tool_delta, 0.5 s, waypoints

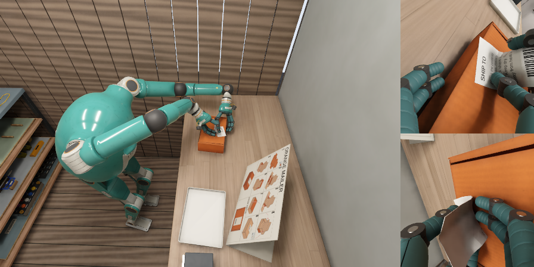R 81 930 827, 65 75 -16, -72 67 20, 20, tips 0 -18 146, 12 19 148, -12 19 149. L 130 967 887, -12 59 -80, -82 -51 -26, 64, tips 0 42 146, 12 -39 147, -12 -40 147. Base. Camera 1030, -1 75 66, 100 1 0

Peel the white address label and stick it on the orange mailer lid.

R504504494500500500497t500501499i500498499m500497499 L498499502501500500498t500498500i500500500m500500500 B500500500
